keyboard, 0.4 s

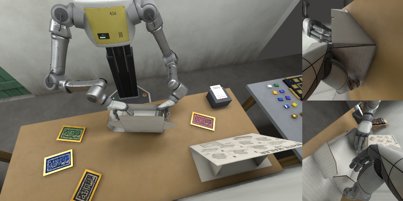R -165 800 400, 13 92 -36, 99 -8 14, 52, tips 13 17 134, 25 85 135, 7 84 135, -11 85 131. L 75 846 394, 0 62 -78, 100 4 4, 13, tips 16 -36 134, 24 -65 136, 7 -65 135, -12 -65 132. Base. Camera 877, 0 83 55, 100 0 0

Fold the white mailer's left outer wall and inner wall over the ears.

R> f2 w5 e1
